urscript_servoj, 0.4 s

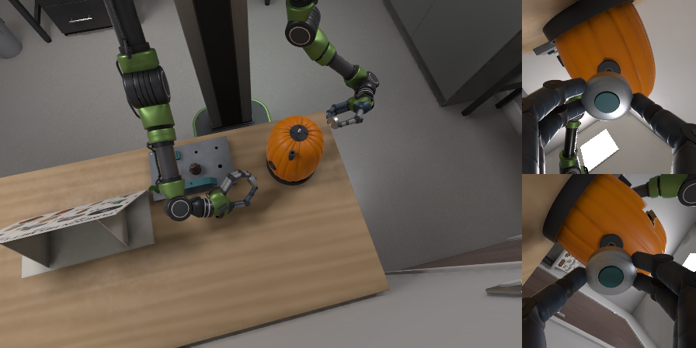R joints 1 29 36 67 -74 -163, 543 -7 100, -40 91 0, -64 -28 71, 41, tips 0 -28 144, 12 29 146, -12 29 146. L joints 61 3 57 106 -100 128, 390 337 103, 41 -91 0, 79 35 50, 41, tips 0 29 145, 12 -30 146, -12 -29 146. Torso joints 701. Base. Camera 840 -45 959, -35 9 -93, 23 97 1
servoj([0.0228, 0.5006, 0.6269, 1.1703, -1.2949, -2.8509]) # right
rq_move(173) # right
set_thumb([0.000, -0.028, 0.144]) # right
set_index([0.012, 0.029, 0.146]) # right
set_middle([-0.012, 0.029, 0.146]) # right
servoj([1.0694, 0.0539, 0.9979, 1.8481, -1.7506, 2.2329]) # left
rq_move(173) # left
set_thumb([0.000, 0.029, 0.145]) # left
set_index([0.012, -0.030, 0.146]) # left
set_middle([-0.012, -0.029, 0.146]) # left
set_torso([0.701])
set_base([0.000, 0.000, 0.0000])

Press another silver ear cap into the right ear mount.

servoj([-0.0487, 0.4155, 0.7735, 1.1732, -1.2579, -2.7655]) # right
rq_move(203) # right
set_thumb([0.000, -0.003, 0.136]) # right
set_index([0.012, 0.007, 0.140]) # right
set_middle([-0.012, 0.008, 0.140]) # right
servoj([0.9694, -0.0082, 1.0716, 1.8953, -1.6640, 2.2180]) # left
rq_move(203) # left
set_thumb([0.000, 0.004, 0.137]) # left
set_index([0.012, -0.012, 0.141]) # left
set_middle([-0.012, -0.006, 0.139]) # left
set_base([0.000, 0.000, -0.0001])
